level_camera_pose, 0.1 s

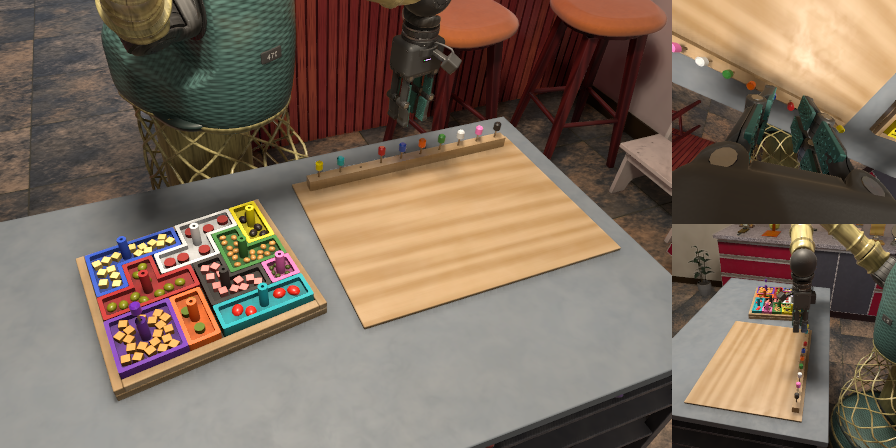R 147 579 930, -3 100 2, -84 -2 -54, 32. Base. Camera 748, 1 69 73, 100 -2 0
R537645483497600502416498446032 B500500500

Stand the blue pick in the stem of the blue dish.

R540653485497600503415499447032
